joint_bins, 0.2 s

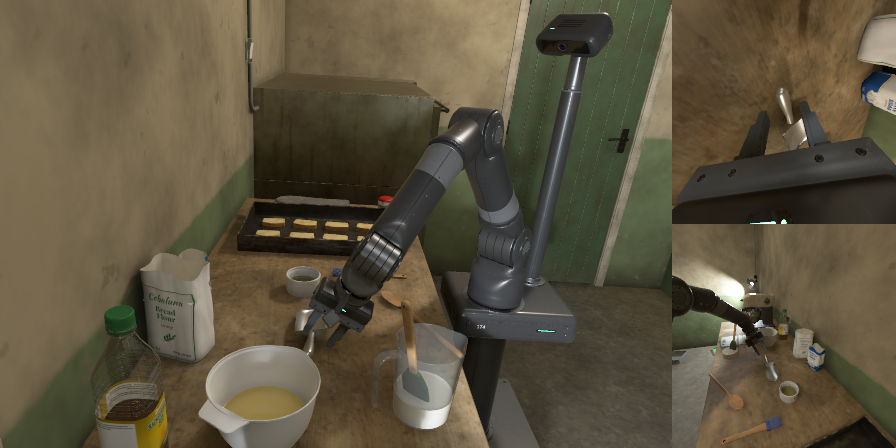R joints 43 34 6 89 -38 58 -12, 483 -487 952, -23 -42 -88, -5 -90 44, 44. Camera 1284 -459 1499, -93 -1 -36, -3 100 5

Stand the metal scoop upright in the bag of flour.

129 134 126 127 126 122 129 102
